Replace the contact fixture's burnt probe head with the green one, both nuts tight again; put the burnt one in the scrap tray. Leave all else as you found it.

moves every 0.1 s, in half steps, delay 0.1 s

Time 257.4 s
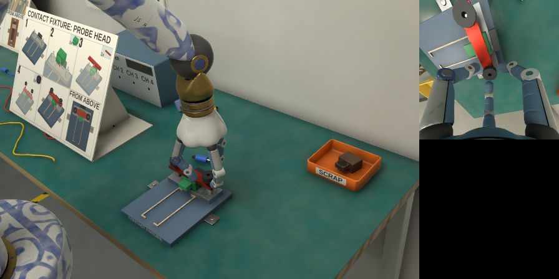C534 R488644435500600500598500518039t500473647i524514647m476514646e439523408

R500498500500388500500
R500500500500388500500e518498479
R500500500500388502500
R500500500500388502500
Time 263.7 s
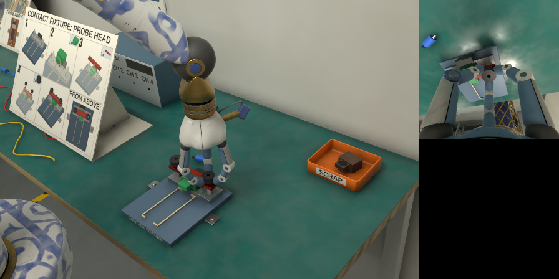C534 R489645436499600500479500402022t500481647i516509646m483510646e428530424

R498498498500610500500
R498498498500612500500
R498498498498612500500
R498498498498604500500i486493493
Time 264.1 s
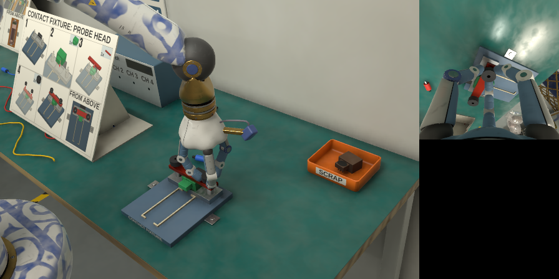C534 R489645436500600500414500450022t500481647i515509646m483509646e423534430

R498498500500566500500
R498498500500524500500
hold
hold
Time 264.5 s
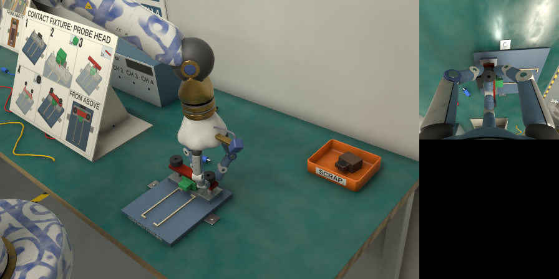C534 R488645436500600501403500477022t500481647i515509646m483509646e422536432

R500496500500498500500t500510495i490494494m511492494
R500496500500492500500t500504498i496498498m504497498
R500496500500474500500t500499500i501500500m499500500
R500496500500452502500t500499500i501500500m499501500
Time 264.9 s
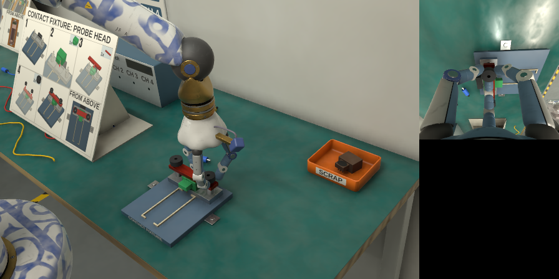C534 R488645436500600500405500469024t500480647i516510646m482509646e422535432

R500496500500424502500t500498500i502501500m499501500
R498496500500400500500t500498500i502501500m499502500
R500498500500390500500t500494500i505502500m496503500
R500500500500388500500i505502500m495503500
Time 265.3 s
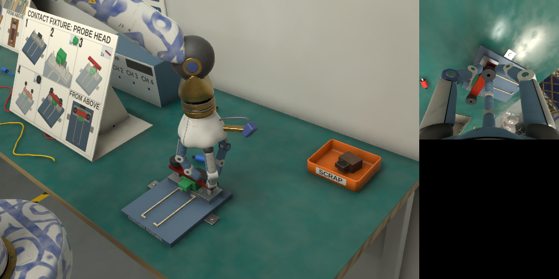C534 R488645436500600500446500416030t500476647i519512646m480511646e426531427

R500500500502388500500i505502500m497502500
R500498500502388500500m498501500
R500498498500386500500
R500500500500386500500t500500499
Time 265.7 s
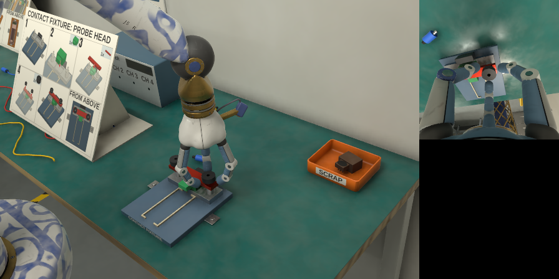C534 R488645436500600500527500404038t500472647i523513646m476513646e431527420

R500500500500388500500
R500500500500388502500
R500500500500386502500
R500500500502388500500
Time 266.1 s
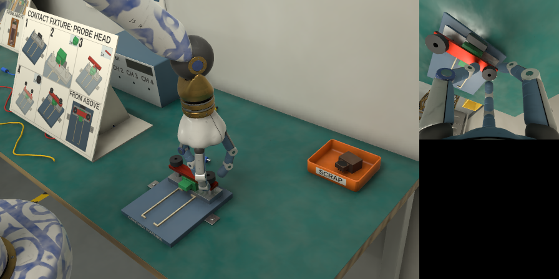C534 R488645436500600499590500456039t500472646i524514646m476513646e436525414

R500498500502388500500e517492475
R500498498500388500500
R500500500500386502500
R500500500500388502500
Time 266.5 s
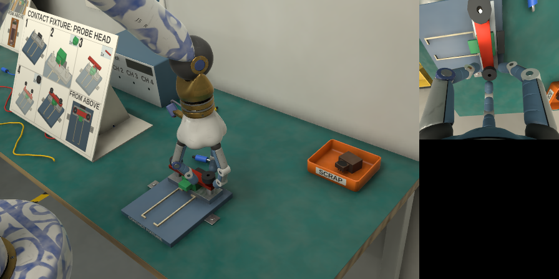C534 R488645436500600499593500538039t500472646i524514646m476513646e440523408

R500500500502388500500
R500500500502388500500
R500500498500386500500
R500500500500388500500
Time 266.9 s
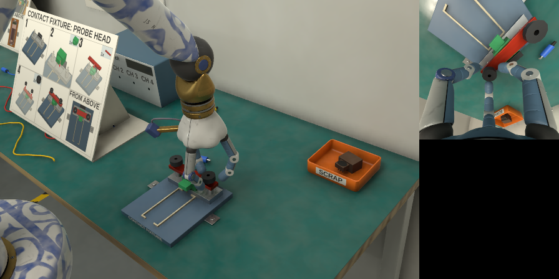C534 R489645435501600500534500594039t500472646i524514646m476513646e444523402

R500498500500388500500
R500500500500388500500
R500500500502388500500
R500500500502390500500
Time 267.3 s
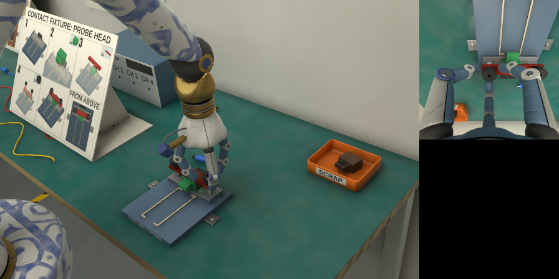C534 R489645436500600500452500588039t500472646i524514646m476513646e449523396

R500500500500388500500
R500500500500386500500
R500500500500388500500
R500500500500388500500
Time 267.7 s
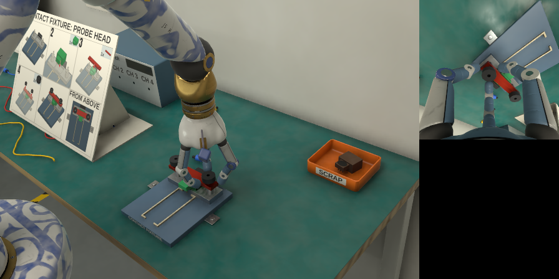C534 R489645436500600500403500523039t500472646i524514646m476513646e454525390

R500500500500388500500
R500500498502388500500
R500498500502388500500
R500500500500394500500
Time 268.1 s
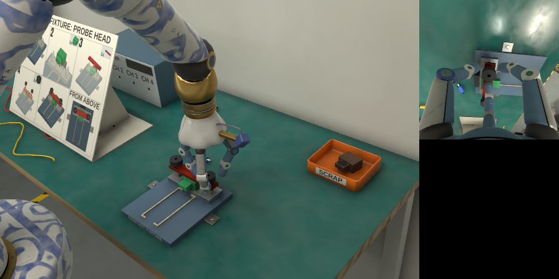C534 R489645435500600500418500443039t500472646i524514646m476513646e459528383

R500500500500434500500
hold
hold
hold
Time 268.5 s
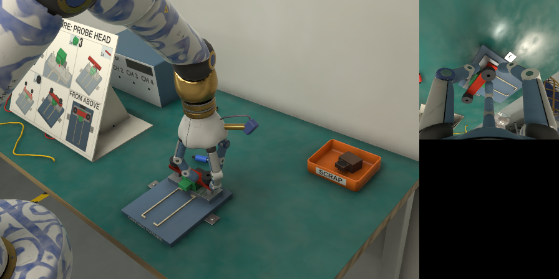C534 R489645435500600500438500422039t500472646i524514646m476513646e461529381

Rt500504500i496498500m504498500
R500500500
Rt500504500
R498500500500504500500t500504500i496498500m504498500
R498500498500508500500t500504500i496498500m504498500
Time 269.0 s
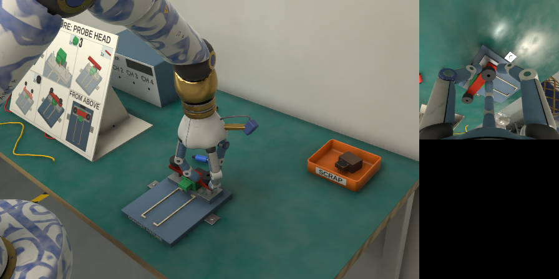C534 R489645435500600500437500422031t500477646i520512646m480511646e461529381

R500500498500514500500t500504500i496498500m504498500
R500500500500532500500t500499500i496498500m504498500
R500500500500554500500i496498500m499500500
R500500500500582500500t500504499i497498499m503497499
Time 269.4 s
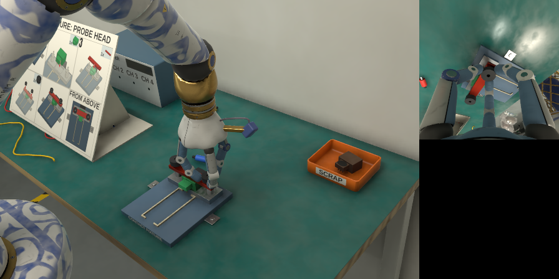C534 R489645435500600500424500435025t500478647i517510647m483511647e460528383

R500500500500604500500t500510496i491496495m509493495
R500500502500614500500t500514494i485492491m516490491
R500498500498616500500t500514494i483491490m518488490
R500498500498616502500
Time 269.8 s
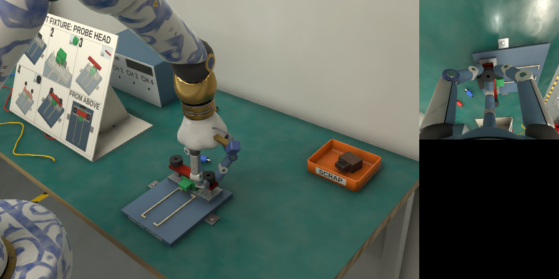C534 R489645435500600501400500506022t500480646i515508646m484512646e455525389

R500498500500616500500m516486490
R500498500500616500500
R500498498498616500500
R502498498498618500500
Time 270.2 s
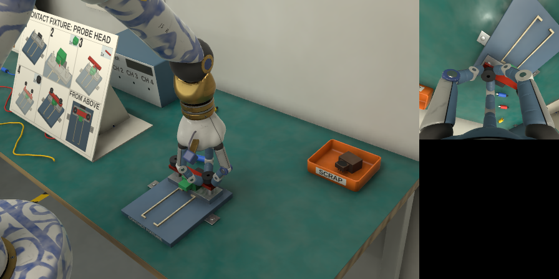C534 R488645436500600501440500580021t500481646i515508646m485512646e450523395

R500498498500616500500
R500498498500616500500
R501498496498616502500
R501498496498618502500e474500534
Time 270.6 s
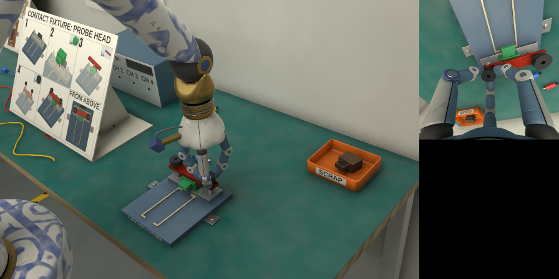C534 R488645436501600500522499598021t500481646i515509646m485512646e445523401

R501498496500618500500m515485490
R499498496500618500500
R499498496498618500500
R499498496498616500500i482492490m514484490
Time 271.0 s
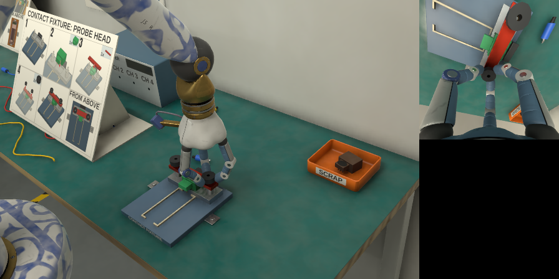C534 R489645436500600500589500546022t500481646i516509646m485512646e440523408

R499498496498616500500
R497498495500618502500
R497498495500618500500
R497498495498618500500
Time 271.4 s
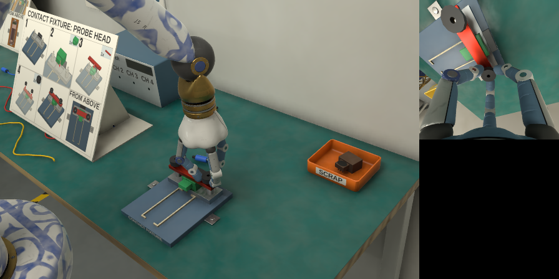C534 R489645436500600500592500462022t500480646i516509646m485512646e435525414

R497498495498618500500
R497498495500616502500
R496498497500616500500
R496498497498616500500t500514493i483493491
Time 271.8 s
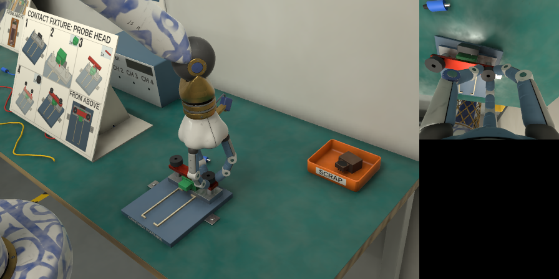C534 R489645436500600500530501405021t500480646i515508646m485511646e431528421

R496498499498616500500
R496498499500618502500
R496498499500616500500
R498498500498606500500
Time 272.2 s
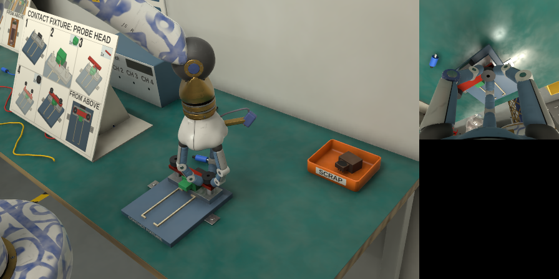C534 R489645435500600501447500415021t500480646i515508646m484511646e426532427

R498496500498594500500
R500496500500580500500i483494491m513484490
R500498500500566500500t500513494i484496492m511484491
R500498500500540500500t500514494i481497491m513483491
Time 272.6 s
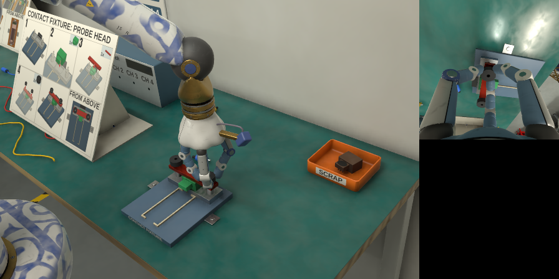C534 R488645436500600500406500465021t500480646i517506646m485512646e422535432

hold
Rm512483491
R498498498i480498491
R498498498500502500500t500510495i484498493m510487493
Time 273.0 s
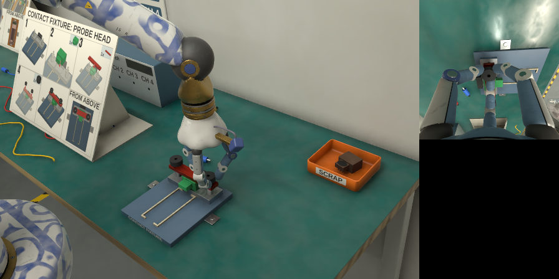C534 R488645436500600500403500476021t500481646i517506646m485512646e422536432

Rt500504498i495500498m503496498
Rt500499500i501500500m500501500
Rt500499500i501501500m499501500
R500496498t500499500i502501500m498501500
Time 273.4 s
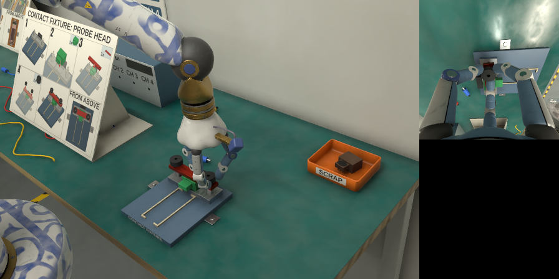C534 R488645436500600501403500477025t500479646i518507646m484513646e422535432

R500484500t500498500i502502500m498500500e492498501
R500468500500496500500t500495500i506504500m494502500
R496450499503478494500t500489500i509508500m489504500
R492436499506458489500t500485500i513510500m485506500
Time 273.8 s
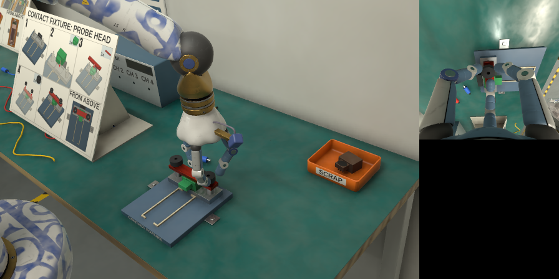C534 R488640436501600501404501474033t500475647i522509646m480514647e419532430

R488440498509432481500t500484500i514511500m485507500
R486452498509410473500m489505500
R484460497506402467500
R483464495502402464500
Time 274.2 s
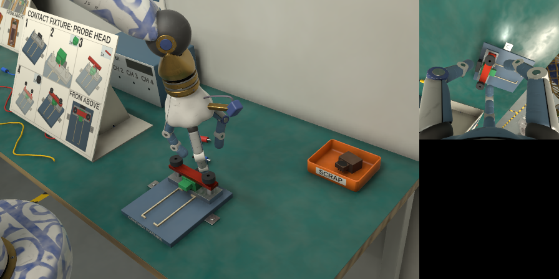C534 R486628435514598511433518428067t500458647i536520646m465521647e413516414

R485470495499404461500
R484472497495410459500
R486478498493428462500
R490482498493444470500
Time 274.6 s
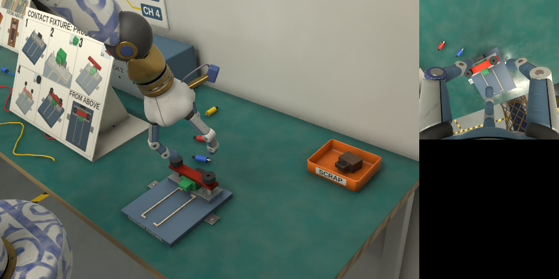C534 R483622435530592525500526403070t500457647i537521646m463522647e411506394

R494488499494460479500
R496492499495472485500
R498496500497486491500
hold
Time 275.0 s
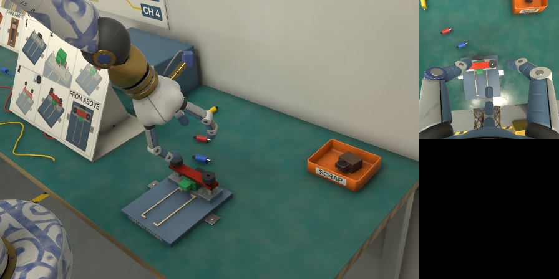C534 R482620435537588530529519406070t500457647i537521646m463522647e411505388

hold
hold
hold
hold
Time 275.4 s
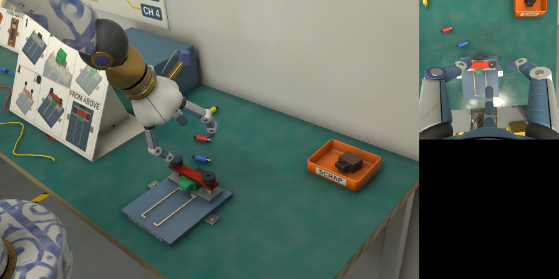C534 R482620435537588530530519407070t500457647i537521646m463522647e412505388

hold
hold
hold
hold
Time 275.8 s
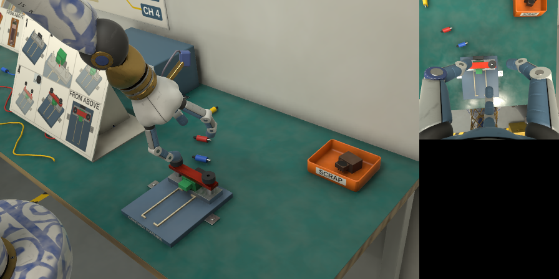C534 R482620435537588530530520406070t500457647i537521646m463522647e412505388

hold
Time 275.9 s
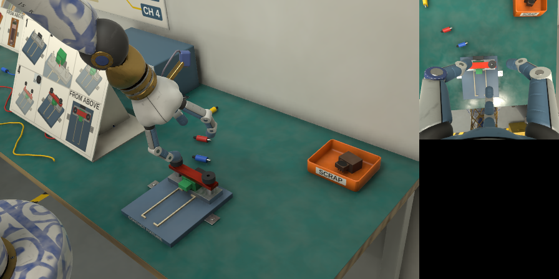C534 R482620435537588530530520406070t500457647i537521646m463522647e412505388

hold
hold
hold
hold
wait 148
done
